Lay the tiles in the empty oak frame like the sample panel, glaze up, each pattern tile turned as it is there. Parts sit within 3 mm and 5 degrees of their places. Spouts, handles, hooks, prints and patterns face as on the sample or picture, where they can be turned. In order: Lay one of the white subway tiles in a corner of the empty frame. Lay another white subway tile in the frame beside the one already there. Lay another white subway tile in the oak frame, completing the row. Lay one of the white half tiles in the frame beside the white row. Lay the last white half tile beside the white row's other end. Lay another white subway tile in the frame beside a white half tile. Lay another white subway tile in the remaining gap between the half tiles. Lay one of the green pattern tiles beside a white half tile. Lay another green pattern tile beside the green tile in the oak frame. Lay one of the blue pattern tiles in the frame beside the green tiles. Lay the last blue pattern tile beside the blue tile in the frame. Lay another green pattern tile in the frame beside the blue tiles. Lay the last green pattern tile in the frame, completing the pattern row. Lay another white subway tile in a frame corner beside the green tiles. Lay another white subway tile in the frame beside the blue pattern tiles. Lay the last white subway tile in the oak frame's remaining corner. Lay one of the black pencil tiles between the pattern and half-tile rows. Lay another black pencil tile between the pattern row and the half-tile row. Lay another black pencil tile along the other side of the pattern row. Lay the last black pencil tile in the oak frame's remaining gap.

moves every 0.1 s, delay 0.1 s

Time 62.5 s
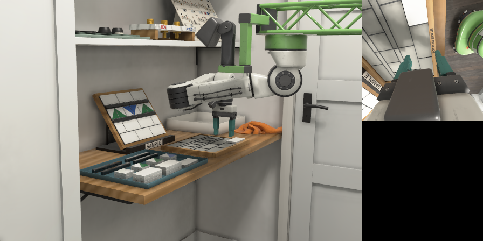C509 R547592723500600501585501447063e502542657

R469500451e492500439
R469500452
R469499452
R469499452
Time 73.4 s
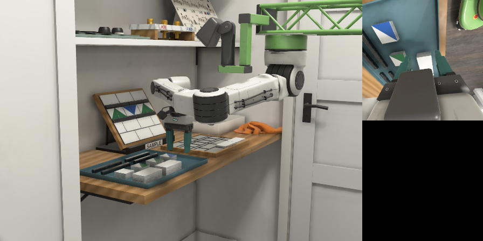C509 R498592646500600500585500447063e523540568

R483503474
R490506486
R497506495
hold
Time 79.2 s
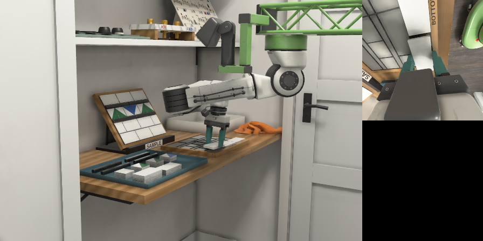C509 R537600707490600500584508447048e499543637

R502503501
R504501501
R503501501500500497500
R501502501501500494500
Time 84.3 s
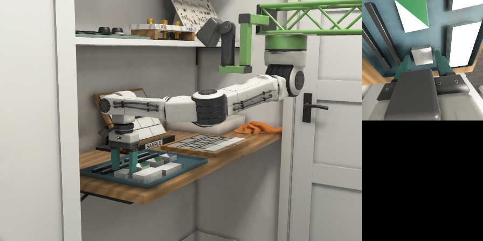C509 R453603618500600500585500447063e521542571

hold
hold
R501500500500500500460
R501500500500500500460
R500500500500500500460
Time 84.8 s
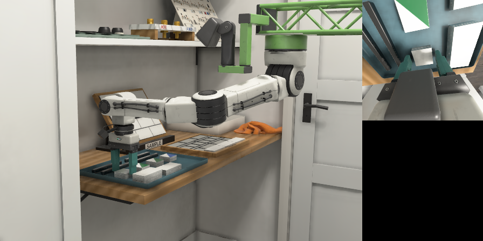C509 R453604618500600500585500447063e521542571

R500499500500500500460
R500499500500500500460
R500499500500500500490
R500498500500500500490
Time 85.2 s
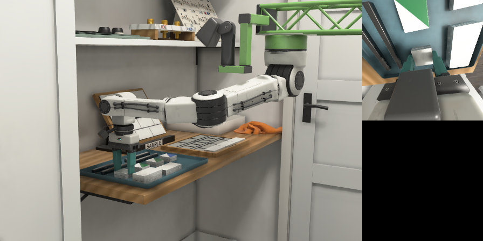C509 R453604618500600500585500447048e521542571

R500493500500500500490
R502486502
R508478511501496500500
R516474522501492500500
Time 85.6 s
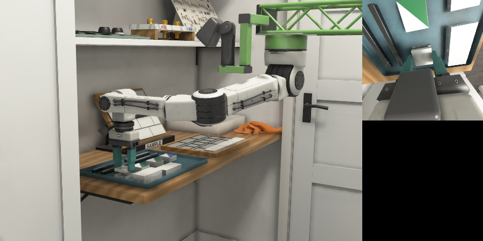C509 R454600618500600500585500448048e521541571

R524479534501488500500
R530487542501487500500e496497504
R533495546501486500500
R534498547501486500500
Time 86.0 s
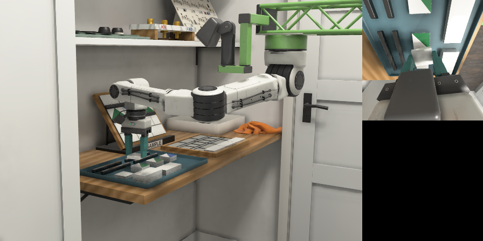C509 R464593633499600501593501462048e520539571

R534500547501486500500
R533499547501486500500e487505518
R533499547501485500500e486503519
R533500547501485500500
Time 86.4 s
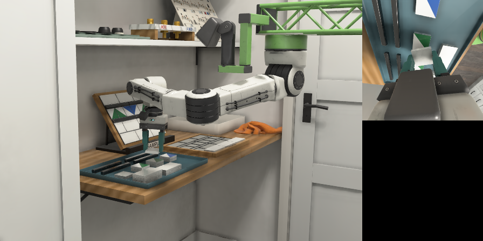C509 R480592655498600502599502485048e515542579

R534500546501486501500
R533500546501486501500
R533499546501486501500
R533499547501485500500e482504539
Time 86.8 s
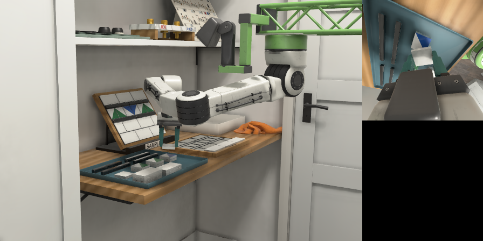C509 R492593672496600503600504503048e510544588

R533499547501485500500e483503543
R533500546501486501500e485503546
R534500546501486501500e487503549
R534499546501486501500e486490551
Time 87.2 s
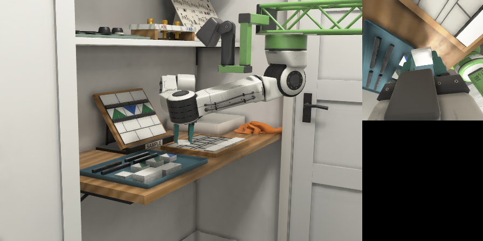C509 R508593693495600503597505525048e502546611

R533499547501486501500e488487554
R532499546501486501500e493493555
R533500546501485500500e499501558
R533500546501485500500e503502559
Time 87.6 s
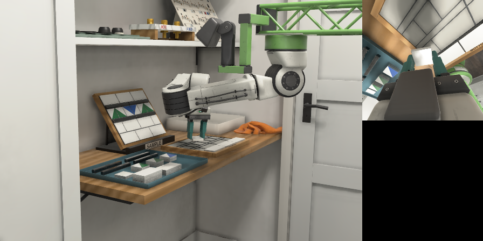C509 R519592710493600502591505542048e498543628

R533500546500486501500
R533499546500486501500e510499559
R534499546501486501500e512487558
R533499546501486501500e515484556
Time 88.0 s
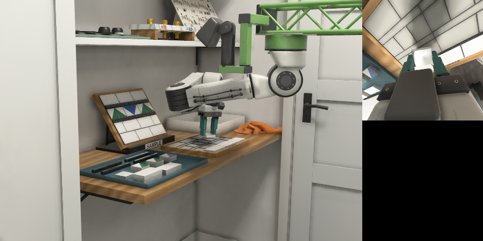C509 R535592732492600500578506562048e502542659

R533499546501486501500e520491555
R533500546500486501500e526498555
R533501545500486501500e528500550
R531503542501487501500e530501546
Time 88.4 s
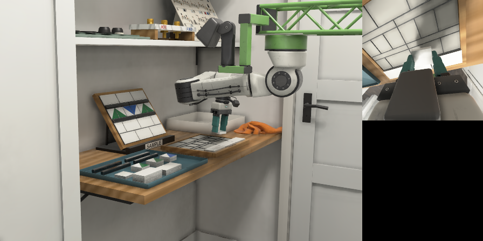C509 R549593751490599498564508576048e512539681

R526507536501489501500e527501537
R520510528501491501500
R511511516501494501500
R504510506
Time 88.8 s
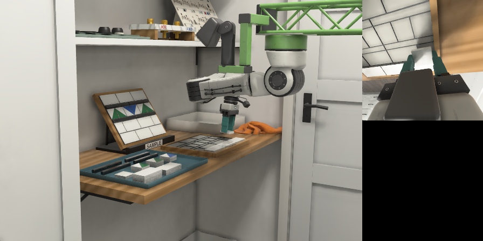C509 R557596763489599497553508584048e522540693

R500506501
R500502500
hold
hold
R500504499
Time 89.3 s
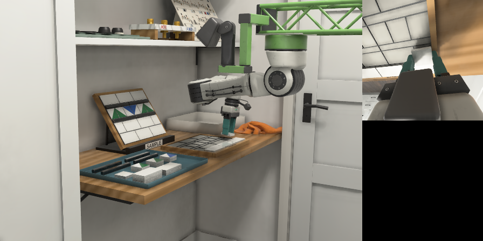C509 R558598763489599498553508585048e522541693

R500509499
R500510500
R500507500
R502503501
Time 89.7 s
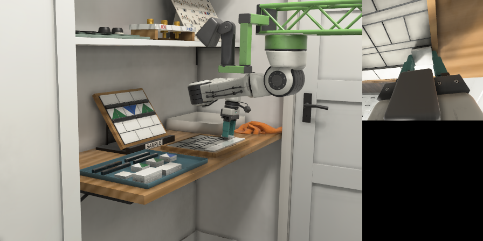C509 R558601763489599498553508585048e522543693

R504501501
R504501501500500497500
R502502501501500493500
R501503500502500491500
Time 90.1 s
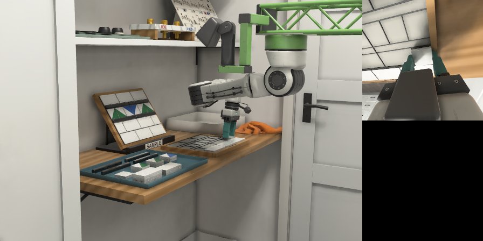C509 R558602763493600498553506585048e522545692

R500503500503500492500
R500502500
hold
hold
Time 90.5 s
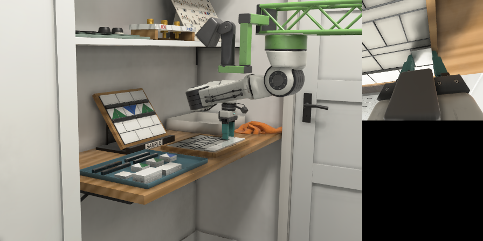C509 R558603763500600500553500585048e520548690

R501500501500500500510
R501500500500500500507
hold
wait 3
R500499500
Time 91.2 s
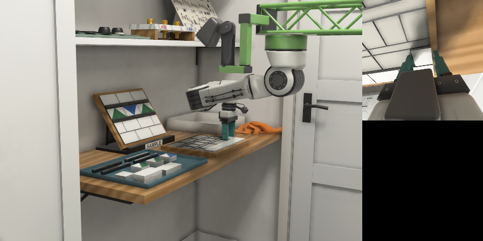C509 R558603763500600500553500585055e520548690

R500493500
R499486498500500500508
R492478489e489487491
R483475477
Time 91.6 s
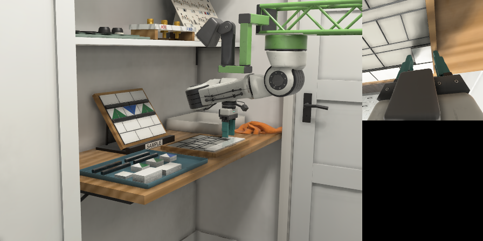C509 R558600762500600500553500585055e520546690

R475479466
R470488458
R467495454e473501451
R467498453e476502449
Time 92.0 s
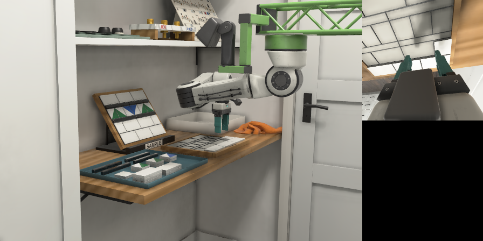C509 R547593748500600501553500585063e511544677

R467500453e480502449
R467500453e483502447
R466500453e486501445
R467500453e490501446
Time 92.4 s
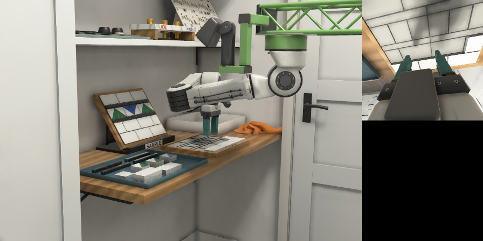C509 R533592728500600501553500585063e502544656

R467500453e494501447
R467499453e497501445
R466499454e500499445
R466500454e503498446
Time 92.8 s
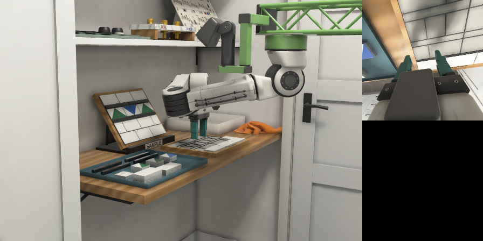C509 R519592709500600501553500585063e499545632

R467500454
R467500453
R467499453
R467499453e514496454
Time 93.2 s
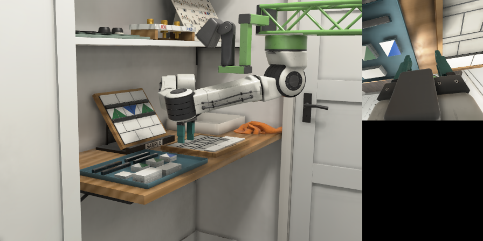C509 R505592690500600500553500585063e501545610

R467500454e515494457
R466500454e516494461
R466500453e517495464
R467499453e517495467
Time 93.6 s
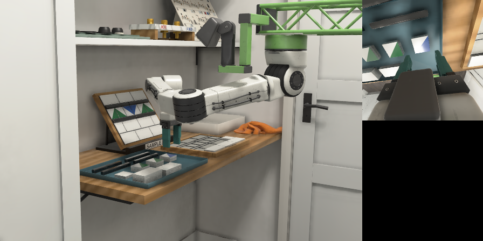C509 R491592670500600500553500585063e508543592

R467500453e517497471
R467499454e516495474
R467499454e514495479
R467500453e513494481
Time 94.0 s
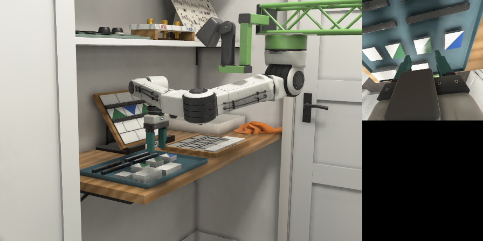C509 R476592649500600500553500585063e516541577

R466500453
R467500454
R467502455
R469505457e504495494
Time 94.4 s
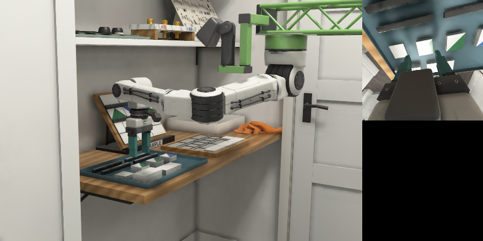C509 R463593632500600500553500585063e520540572

R475511464
R482514474499500500500
R490516486
R496512495
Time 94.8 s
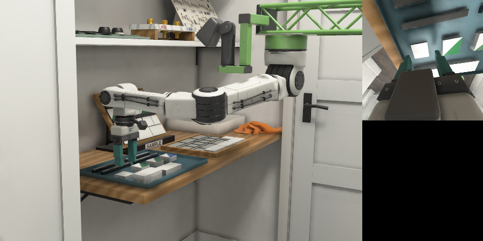C509 R454597618501600500553500585063e521540570

R500507500
R500502501
hold
hold
R500505500
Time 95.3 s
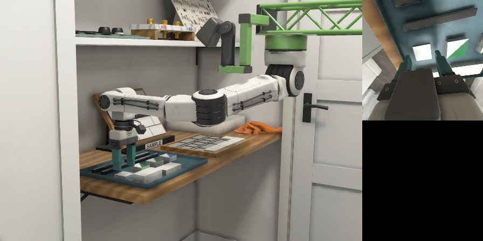C509 R453600618500600500553500585063e521542571

R501510500
R501513500
R500512500
R500509500
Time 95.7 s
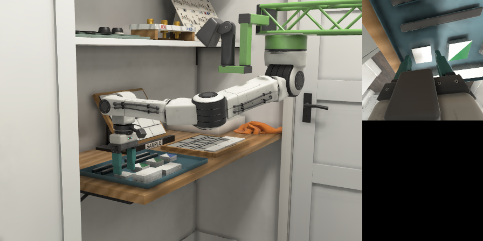C509 R453605618500600500553500585063e521544571

R500505500
R500502500
hold
hold
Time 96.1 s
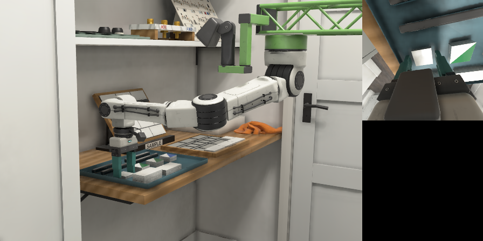C509 R453606618500600500553500585063e521545572

R500500500500500500460
R500500500500500500460
R500500500500500500460
R501499500500500500460
R501499500500500500460
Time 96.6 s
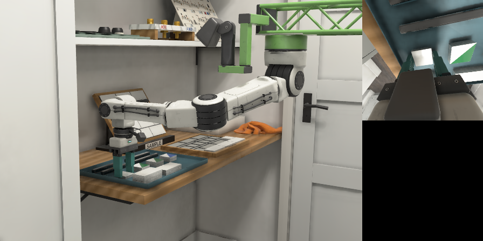C509 R453606618500600500553500585049e521545572

R500499500500500500490
R500496500500500500490
R500490500500500500490
R503481504
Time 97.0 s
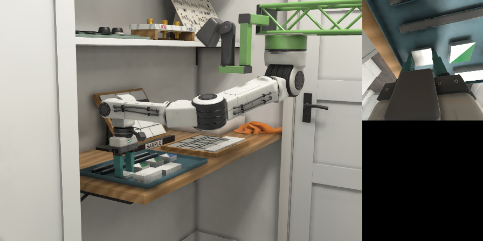C509 R453605618500600500553500585048e521545572

R509472511501500500500e500485496
R517470522
R525476533502500500500
R531487541
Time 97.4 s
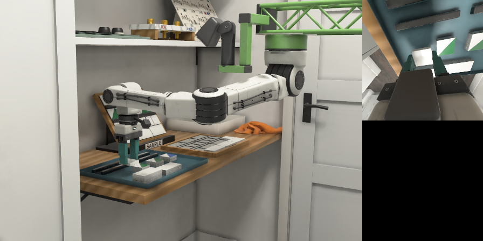C509 R460594626500600501553499585048e521540570

R534493544502500500500e496503505
R535497545e493503509
R535499545502500500500e492505511
R534500544502500500500e490507515
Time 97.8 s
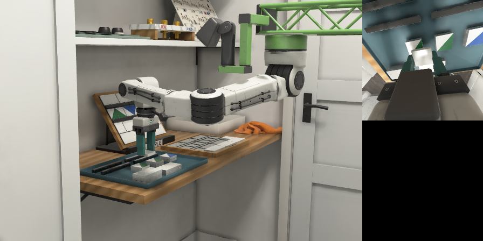C509 R474592644499600503553498585048e519542574

R534500544502500500500e489507516
R534500544502500500500e487506520
R534500545502500500500e486507522
R534500545502500500500e484506528
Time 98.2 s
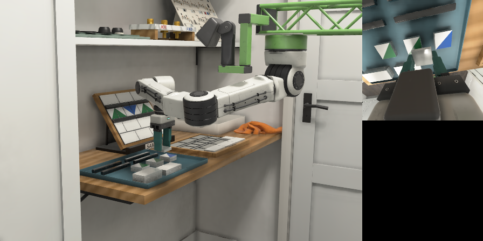C509 R486592660499600505553496585048e515544579

R534499545e483506531
R534499544502500500500e484506533
R534500544e484505536
R534500544502500501500e484503539
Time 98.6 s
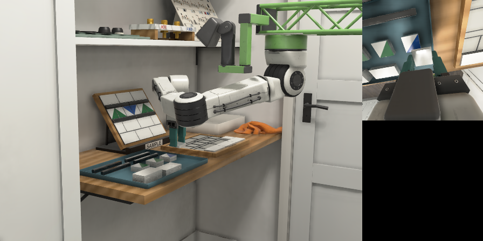C509 R500592679499600507553495585048e508546592

R534500545e485505543
R534500544502500500500e487504545
R533502543
R529505538502500500500
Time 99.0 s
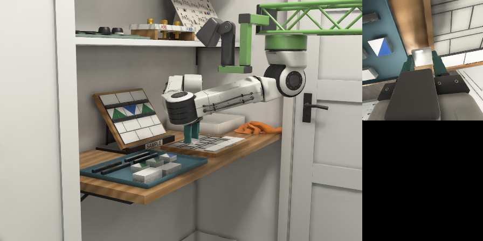C509 R516593699498600509553493585048e501548614

R523508531
R516510520
R508511509
R502508502
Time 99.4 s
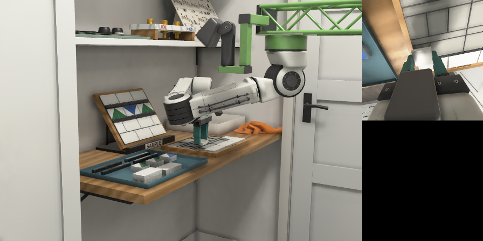C509 R523597709498599511553492584048e501552624

hold
R500500500
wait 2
R500505500
R499509500
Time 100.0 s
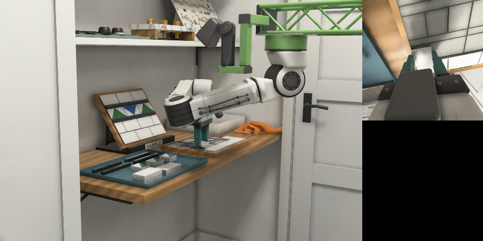C509 R523598709498599511553492584048e501552624

R499510500
R500507499e501502497
R501504497e500499496
R501501496
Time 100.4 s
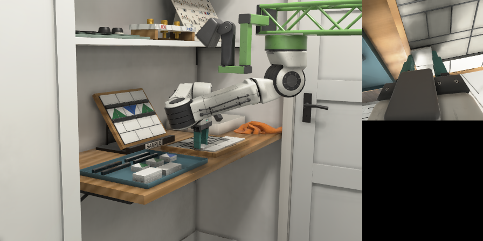C509 R523602709498599511553492585048e502554624

R500501497497500500500
R500502499493500499500
R500503500492500498500
R500503501493500498500
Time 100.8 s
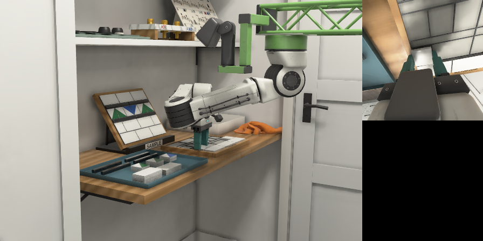C509 R523602708498600507553495585048e501553625

R500502501496500499500
R500500500
hold
hold
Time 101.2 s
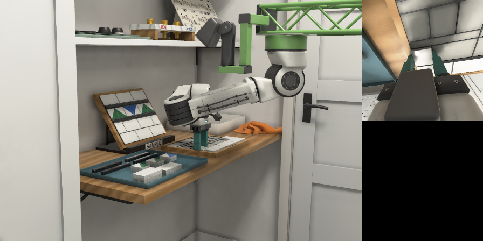C509 R523603708500600500553500585048e501552629

R500500500500500500510
R500500500500500500507
hold
hold
hold
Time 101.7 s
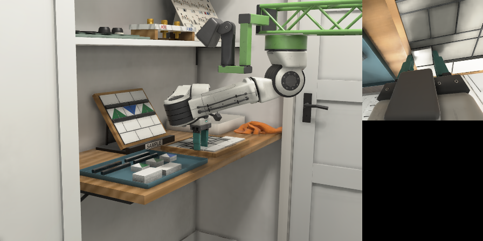C509 R523603708500600500553500585058e501552629

hold
R501496500
R501490500
R498483495500504500508
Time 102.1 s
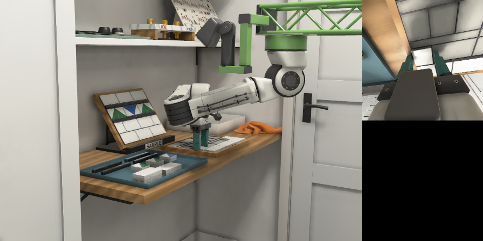C509 R523602708500600500553500585055e501552629

R494478487500511500500
R490479478500516500500
R487484471500518500500e500485469
R486491468500519500500
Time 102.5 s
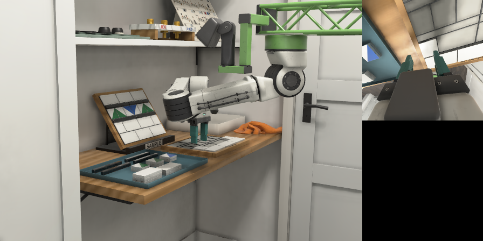C509 R519594700500600500569500573063e500546620

R485495466499520500500
R486498466499521500500
R486499466500520500500
R485499466500520500500
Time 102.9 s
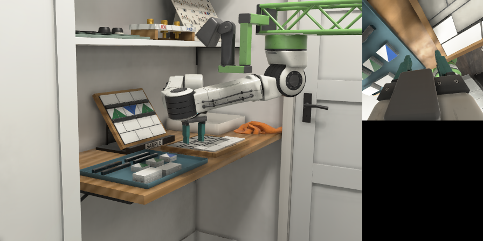C509 R513593686500600500587500550063e503544605

R485499466500520500500e512492464
R485500466499520500500
R485500466500520500500
R485500466500520500500
